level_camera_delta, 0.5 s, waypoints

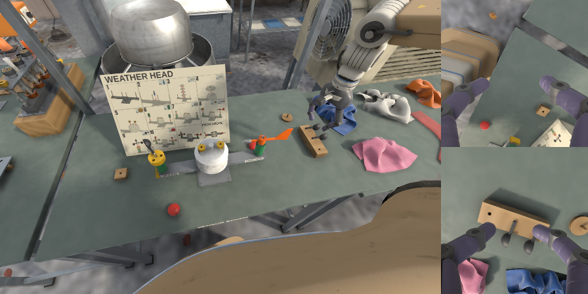R 344 450 437, -1 100 -1, -49 0 87, 41, tips 0 -29 146, 0 28 146. L -492 345 60, 0 100 0, -67 0 74, 56, tips 0 37 146, 0 -36 146. Base. Camera 598, 0 81 59, 100 0 0

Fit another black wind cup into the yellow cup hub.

R585556519501536499500t500500500i500500500 L501500500500500500501t500501500i500500500 B500500500
